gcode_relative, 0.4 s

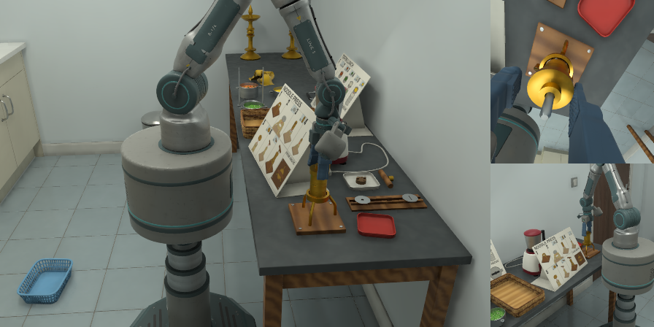R 410 -196 176, -5 -9 -99, 2 -100 9, 70. Base. Camera -17 -1344 825, 15 88 -45, 98 -17 -1

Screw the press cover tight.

G91 G1 X14.7 Y0.7 Z-0.4 A0.2 B0.0 C27.1 S70.0
